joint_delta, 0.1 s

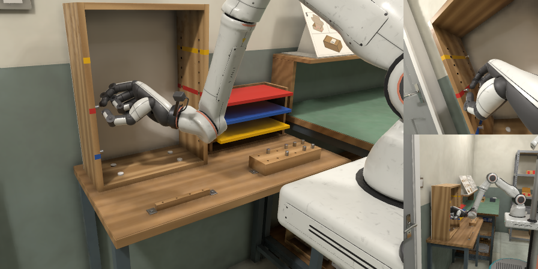R joints -14 50 111 3 -94 93, 701 339 228, 32 91 -25, 85 -16 51, 3, tips 24 49 154, 26 85 157, 10 64 91, -14 60 81, -31 59 73. Torso joints 515. Base. Camera -181 561 480, 80 -49 -35, -52 -85 0

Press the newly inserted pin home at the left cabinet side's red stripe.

R497505508511486500506t500496500i500504500m499499508r500498509l501497508
